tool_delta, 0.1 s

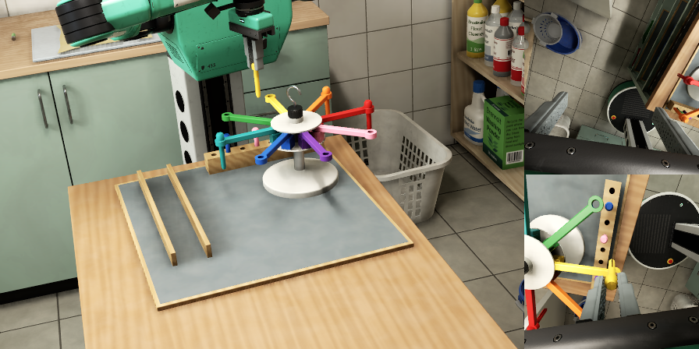R -78 690 1878, 0 100 0, -61 1 79, 16. L 373 556 1897, 0 100 0, -90 0 -44, 110. Base. Camera 1794, -4 46 89, 100 9 0

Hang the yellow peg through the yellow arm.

R481500492500500500484 L500500500500500500500 B500500500
